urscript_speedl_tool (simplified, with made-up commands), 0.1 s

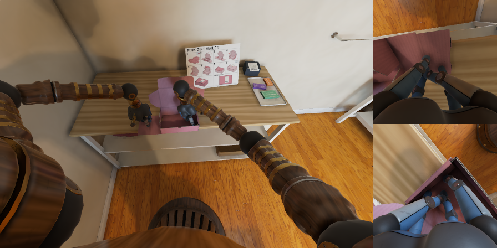R 41 760 585, 23 97 10, -97 24 -8, 0, tips 0 28 160, 38 6 190, -1 37 190, -32 4 189. L -275 778 556, 3 100 4, -75 5 -66, 0, tips 0 -28 159, 24 -7 188, 1 -36 190, -29 -2 188. Base. Head 8 55. Camera 1608, 0 82 57, 100 0 0

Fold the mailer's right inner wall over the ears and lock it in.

right: speedl(in_tool([-0.004, -0.040, 0.001, 0.20, 0.07, -0.02]), a=5)
right: rq_move(255)
right: set_thumb([0.000, 0.000, 0.000])
right: set_index([0.000, 0.000, 0.000])
right: set_middle([0.000, 0.000, 0.000])
right: set_ring([0.000, 0.000, 0.000])
left: speedl(in_tool([0.000, 0.000, 0.000, 0.00, 0.00, 0.00]), a=5)
left: rq_move(255)
left: set_thumb([0.000, 0.011, 0.002])
left: set_index([0.012, 0.013, -0.001])
left: set_middle([0.000, 0.000, 0.000])
left: set_ring([0.000, 0.000, 0.000])
set_base([0.000, 0.000, 0.00])
set_head([0.00, 0.00])
